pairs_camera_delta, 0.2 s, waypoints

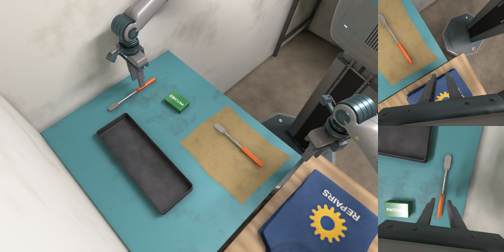R -207 -185 1074, 0 51 86, -69 -62 36, 38. L 400 96 864, -1 51 86, 94 -29 18, 29. Base. Camera 899, 1 -51 -86

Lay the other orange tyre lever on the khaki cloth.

R: position x=-2 y=-1 z=+2 rotation rx=-0.2 ry=+0.0 rz=+0.7 | L: position x=+0 y=+0 z=+0 rotation rx=-0.4 ry=+0.0 rz=+0.1
